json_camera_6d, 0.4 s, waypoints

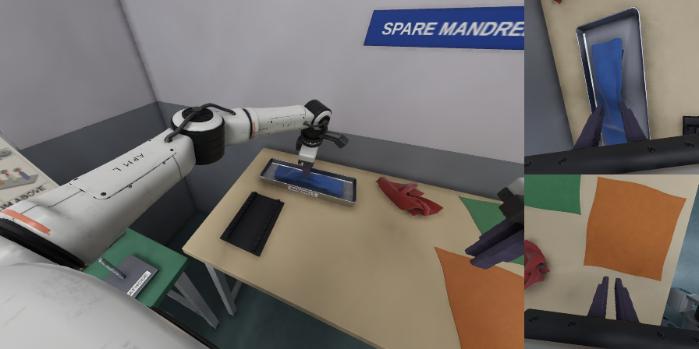R 455 173 367, -1 77 64, -39 59 -71, 14. L 173 -15 671, 13 54 83, -37 80 -47, 34. Base. Head 25 40. Camera 1331, 0 -77 -64
{"right": {"position": [0.455, 0.173, 0.367], "rotation": [0.920, 0.254, -0.297, -0.391, 0.588, -0.708], "gripper": 0.014}, "left": {"position": [0.173, -0.015, 0.671], "rotation": [0.919, 0.248, -0.305, -0.372, 0.801, -0.469], "gripper": 0.034}, "base": [0.000, 0.000, 0.000], "head": [0.436, 0.697]}

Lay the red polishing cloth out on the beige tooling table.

{"right": {"position": [0.455, 0.173, 0.367], "rotation": [0.919, 0.250, -0.305, -0.395, 0.595, -0.700], "gripper": 0.014}, "left": {"position": [0.161, -0.034, 0.618], "rotation": [0.920, 0.250, -0.302, -0.383, 0.738, -0.555], "gripper": 0.034}, "base": [0.000, 0.000, 0.000], "head": [0.435, 0.697]}
